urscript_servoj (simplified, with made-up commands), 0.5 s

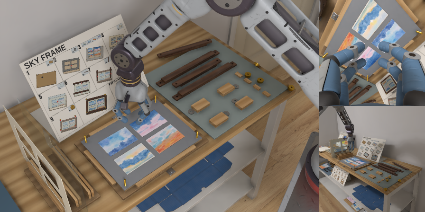R joints -3 47 95 -1 38 -16, 783 32 976, 0 -1 -100, 94 34 0, 24, tips 18 -20 147, 18 20 146, -18 20 146, -18 -20 147. Torso joints 560. Base. Camera 273 751 1919, 35 -60 -72, -86 -50 0
servoj([-0.0565, 0.8221, 1.6612, -0.0134, 0.6562, -0.2835])
rq_move(207)
set_thumb([0.018, -0.020, 0.147])
set_index([0.018, 0.020, 0.146])
set_middle([-0.018, 0.020, 0.146])
set_ring([-0.018, -0.020, 0.147])
set_torso([0.560])
set_base([0.000, 0.000, 0.0000])

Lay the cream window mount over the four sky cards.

servoj([-0.1621, 0.8117, 1.3742, -0.0102, 0.9491, -0.7986])
rq_move(230)
set_thumb([0.018, -0.015, 0.146])
set_index([0.018, 0.014, 0.146])
set_middle([-0.018, 0.015, 0.145])
set_ring([-0.018, -0.014, 0.145])
set_base([0.000, 0.000, -0.0002])
